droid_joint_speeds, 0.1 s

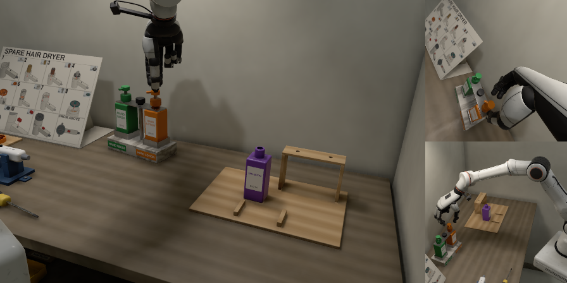R joints -18 33 81 22 46 -69, 710 315 1051, 0 0 -100, 59 81 0, 46, tips 21 33 176, 34 100 178, 9 100 178, -14 57 94, -30 55 85. Torso joints 583. Base. Camera 61 -552 1306, 67 65 -37, 71 -71 4

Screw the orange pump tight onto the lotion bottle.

[0.00, 0.05, 0.05, 0.10, -0.10, -0.06, 0.66, 0.000, 0.000, 0.000, 0.000, 0.000, 0.000, 0.000, 0.000, 0.000, 0.000, 0.000, 0.000, 0.000, 0.000, 0.000, 0.000, 0.000, 0.000, 0.00]
